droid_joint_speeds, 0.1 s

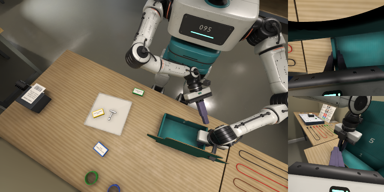R joints 86 -1 -120 113 1 -68 109, 418 185 129, 67 61 -42, 68 -74 0, 0. L joints 69 37 -81 85 71 -87 51, 512 222 27, 1 6 -100, 6 -100 -6, 12. Torso joints 363. Base. Camera 708 -65 809, -40 -13 -91, -37 93 3

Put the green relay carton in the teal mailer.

[0.00, 0.00, 0.00, 0.00, 0.00, 0.00, 0.00, 1.00, -0.01, 0.03, 0.06, 0.03, 0.03, 0.07, -0.03, 0.94, 0.000, 0.000, 0.000, 0.00]
